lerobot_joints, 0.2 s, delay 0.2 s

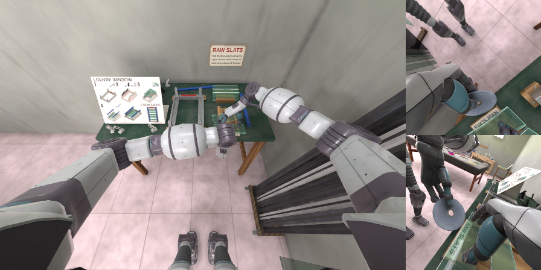R joints 65 36 -69 68 106 -77 -73, 669 -173 50, -20 1 -98, -11 99 3, 87, tips 21 4 153, 34 111 155, 9 112 154. L joints 57 20 -81 108 37 -83 -108, 537 -122 50, 76 -25 -59, 61 -3 79, 0, tips 18 -47 153, 34 -66 155, 9 -67 155. Torso joints 558. Base. Head 0 54. Camera 111 1 728, 58 0 -81, 0 -100 0
{"right_j1.pos": 65.1, "right_j2.pos": 36.0, "right_j3.pos": -68.5, "right_j4.pos": 67.5, "right_j5.pos": 105.9, "right_j6.pos": -77.2, "right_j7.pos": -72.7, "right_grip.pos": 73, "right_thumb_x.pos": 21.2, "right_thumb_y.pos": 4.3, "right_thumb_z.pos": 153.3, "right_index_x.pos": 33.6, "right_index_y.pos": 111.5, "right_index_z.pos": 154.7, "right_middle_x.pos": 8.8, "right_middle_y.pos": 112.0, "right_middle_z.pos": 154.2, "left_j1.pos": 56.8, "left_j2.pos": 20.2, "left_j3.pos": -81.5, "left_j4.pos": 108.2, "left_j5.pos": 37.1, "left_j6.pos": -82.6, "left_j7.pos": -108.2, "left_grip.pos": 0, "left_thumb_x.pos": 17.9, "left_thumb_y.pos": -46.8, "left_thumb_z.pos": 152.9, "left_index_x.pos": 33.6, "left_index_y.pos": -66.0, "left_index_z.pos": 154.5, "left_middle_x.pos": 9.1, "left_middle_y.pos": -67.1, "left_middle_z.pos": 154.9, "t1.pos": 557.6, "forward.pos": 0.0, "left.pos": 0.0, "turn_left.pos": 0.0, "pan.pos": 0.1, "tilt.pos": 54.5}

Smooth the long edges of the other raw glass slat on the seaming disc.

{"right_j1.pos": 64.3, "right_j2.pos": 35.2, "right_j3.pos": -68.4, "right_j4.pos": 65.2, "right_j5.pos": 106.7, "right_j6.pos": -77.5, "right_j7.pos": -74.2, "right_grip.pos": 60, "right_thumb_x.pos": 23.2, "right_thumb_y.pos": 9.4, "right_thumb_z.pos": 153.6, "right_index_x.pos": 33.6, "right_index_y.pos": 111.7, "right_index_z.pos": 154.7, "right_middle_x.pos": 8.3, "right_middle_y.pos": 112.9, "right_middle_z.pos": 155.9, "left_j1.pos": 57.2, "left_j2.pos": 20.9, "left_j3.pos": -81.2, "left_j4.pos": 108.1, "left_j5.pos": 37.4, "left_j6.pos": -82.2, "left_j7.pos": -108.8, "left_grip.pos": 0, "left_thumb_x.pos": 19.1, "left_thumb_y.pos": -53.0, "left_thumb_z.pos": 151.2, "left_index_x.pos": 33.3, "left_index_y.pos": -63.8, "left_index_z.pos": 153.6, "left_middle_x.pos": 9.1, "left_middle_y.pos": -64.0, "left_middle_z.pos": 152.8, "t1.pos": 555.7, "forward.pos": 0.0, "left.pos": 0.1, "turn_left.pos": 0.0, "pan.pos": 0.1, "tilt.pos": 54.5}
